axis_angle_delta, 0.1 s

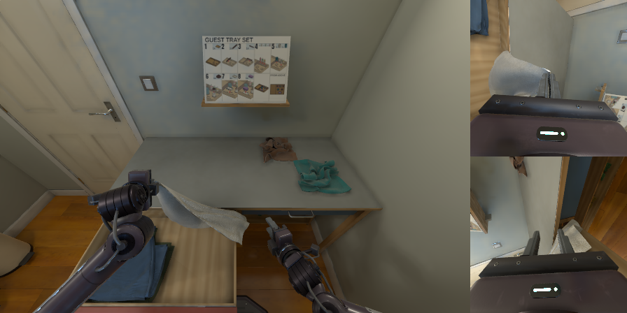R 399 -134 900, 85 24 -46, -45 -12 -89, 36. L 471 295 1076, 74 24 -63, 65 0 76, 3. Base. Head 0 43. Camera 136 0 1515, 73 0 -68, 0 -100 0

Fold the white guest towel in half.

right position: -1.3 1.7 -3.0; rotation: 0.17 -0.42 0.89 4.6
left position: 0.0 0.0 0.0; rotation: -0.84 0.31 0.44 0.1; gripper: 0.0
base: 0.0 0.0 0.0
